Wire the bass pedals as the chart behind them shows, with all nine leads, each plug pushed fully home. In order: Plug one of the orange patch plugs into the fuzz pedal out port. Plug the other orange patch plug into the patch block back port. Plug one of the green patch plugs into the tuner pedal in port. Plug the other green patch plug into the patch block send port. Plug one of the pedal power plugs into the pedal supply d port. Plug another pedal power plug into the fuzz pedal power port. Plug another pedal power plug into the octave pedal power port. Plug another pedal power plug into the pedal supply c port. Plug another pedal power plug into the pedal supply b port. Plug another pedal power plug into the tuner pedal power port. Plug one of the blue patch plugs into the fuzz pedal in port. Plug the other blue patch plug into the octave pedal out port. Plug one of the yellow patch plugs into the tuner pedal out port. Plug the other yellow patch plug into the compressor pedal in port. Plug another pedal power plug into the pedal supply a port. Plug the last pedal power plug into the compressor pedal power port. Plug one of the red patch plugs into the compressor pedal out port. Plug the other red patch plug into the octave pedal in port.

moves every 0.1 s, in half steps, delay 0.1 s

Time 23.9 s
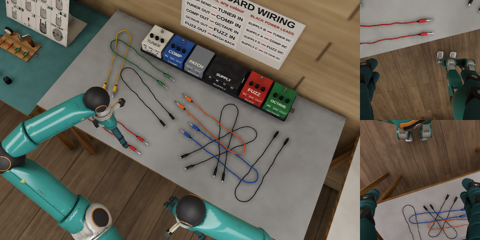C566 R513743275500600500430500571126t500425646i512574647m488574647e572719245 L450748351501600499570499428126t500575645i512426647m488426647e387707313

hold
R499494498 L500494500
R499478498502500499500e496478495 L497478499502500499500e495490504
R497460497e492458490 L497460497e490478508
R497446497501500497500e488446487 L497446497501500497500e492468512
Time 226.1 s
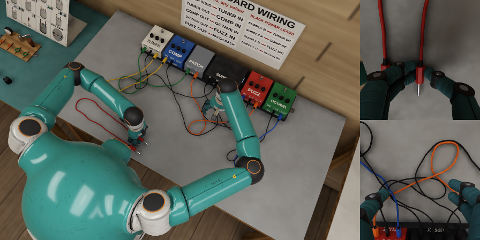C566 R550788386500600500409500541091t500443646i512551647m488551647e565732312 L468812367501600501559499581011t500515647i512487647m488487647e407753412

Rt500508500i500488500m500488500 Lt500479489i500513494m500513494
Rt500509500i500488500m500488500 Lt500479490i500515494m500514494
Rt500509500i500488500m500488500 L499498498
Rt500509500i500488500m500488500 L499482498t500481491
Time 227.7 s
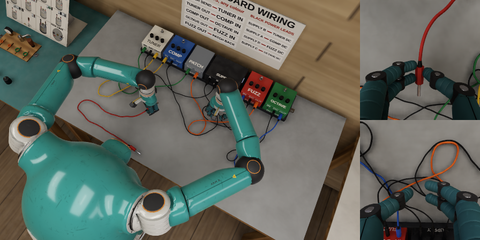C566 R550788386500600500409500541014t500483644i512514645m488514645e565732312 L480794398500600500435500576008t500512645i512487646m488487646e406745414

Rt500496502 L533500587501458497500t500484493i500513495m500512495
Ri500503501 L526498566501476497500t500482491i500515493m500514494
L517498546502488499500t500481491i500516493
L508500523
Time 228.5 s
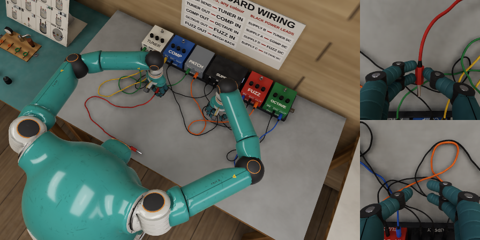C566 R550788386500600500409500541021t500480645i512519646m488519646e565732312 L487794417500600500416500554008t500512645i512487646m488487646e411742413

B510500500
B525500500
B539500500
B547500500
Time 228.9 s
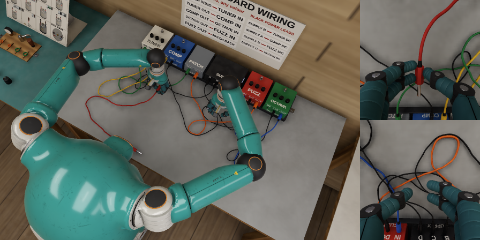C566 R553787391500600500409500541021t500480645i512519646m488519646e567732316 L489794422501600501416500554008t500512645i512487646m488487646e414742417

B547500500
B539500500
B523500501
hold
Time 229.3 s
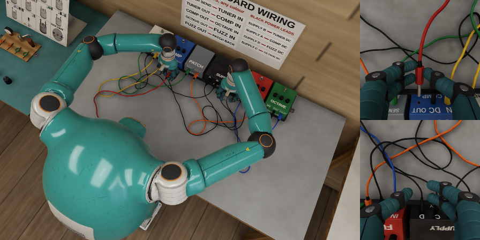C566 R563789408499600499409500541021t500480645i512519646m488519646e576732333 L499795439500600500416500554008t500512645i512487646m488487646e423742434

R496496493
hold
hold
hold
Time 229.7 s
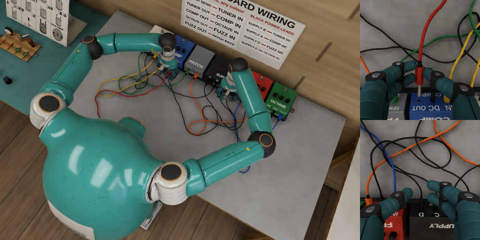C566 R563788407500600500409500541021t500480645i512519646m488519646e577732334 L499794438501600500416500554008t500512645i512487646m488487646e424742435

hold
hold
hold
hold
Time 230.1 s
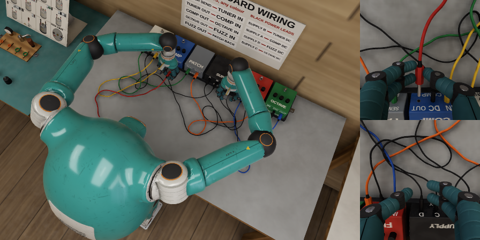C566 R563788408500600500409500541021t500480645i512519646m488519646e577732335 L499794439500600500416500554008t500512645i512487646m488487646e424742435

hold
L506510510
L513520520500498500500
L521530529500496500500
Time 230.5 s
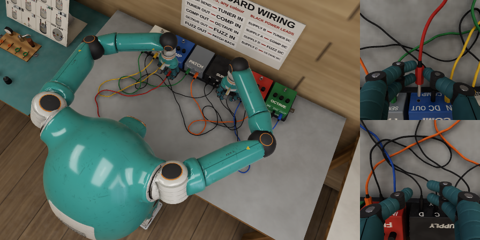C566 R563788408500600500409500541021t500480645i512519646m488519646e577732335 L500796440500600500415500553008t500512645i512487646m488487646e424743435

L524532535500496500500
L520526532
L516514528500498500500t500485493i500513495m500512495
L513506523t500487494i500512495m500511495
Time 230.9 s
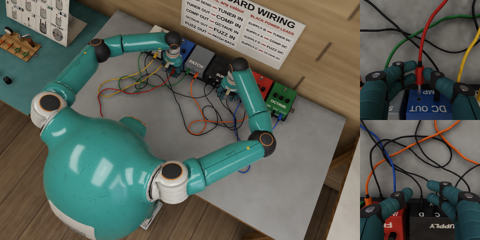C566 R563788408500600500409500541021t500480645i512519646m488519646e577732335 L504802447500600499414500551008t500512645i512487646m488487646e430744433

L509502516i500511496m500510496
R500500500 L505500509
hold
hold
